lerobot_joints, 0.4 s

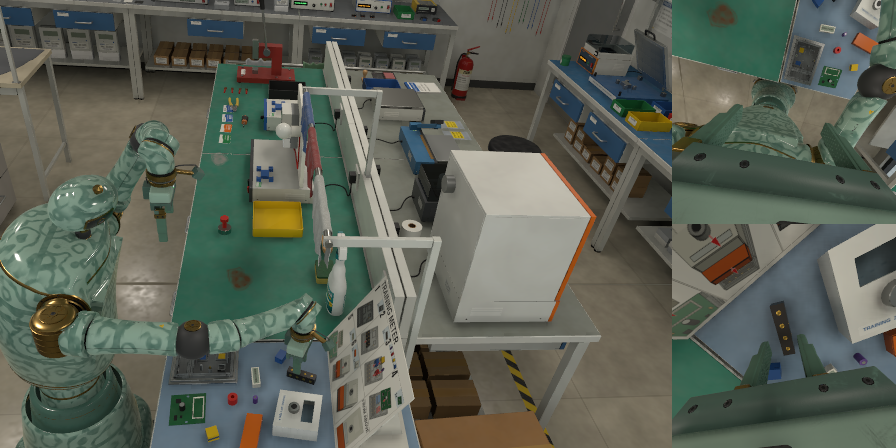R joints 105 12 -96 39 127 -104 84, 694 -175 859, 1 1 -100, -42 -91 -1, 37. L joints 163 -1 -91 67 -87 139 -156, 346 -47 1254, 0 0 -100, 0 -100 0, 110. Torso joints 205. Base. Camera 554 -1221 2107, 15 80 -58, 99 -12 9
{"right_j1.pos": 104.9, "right_j2.pos": 12.3, "right_j3.pos": -95.5, "right_j4.pos": 39.1, "right_j5.pos": 127.4, "right_j6.pos": -104.1, "right_j7.pos": 83.9, "right_grip.pos": 34, "left_j1.pos": 163.3, "left_j2.pos": -0.9, "left_j3.pos": -90.6, "left_j4.pos": 66.9, "left_j5.pos": -86.8, "left_j6.pos": 139.5, "left_j7.pos": -156.0, "left_grip.pos": 100, "t1.pos": 205.0, "forward.pos": 0.0, "left.pos": 0.0, "turn_left.pos": 0.0}

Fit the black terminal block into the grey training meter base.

{"right_j1.pos": 101.5, "right_j2.pos": 9.3, "right_j3.pos": -94.9, "right_j4.pos": 31.9, "right_j5.pos": 124.1, "right_j6.pos": -100.8, "right_j7.pos": 77.8, "right_grip.pos": 34, "left_j1.pos": 163.3, "left_j2.pos": -0.9, "left_j3.pos": -90.6, "left_j4.pos": 67.0, "left_j5.pos": -86.8, "left_j6.pos": 139.5, "left_j7.pos": -156.0, "left_grip.pos": 100, "t1.pos": 205.0, "forward.pos": 0.0, "left.pos": -0.1, "turn_left.pos": 0.0}
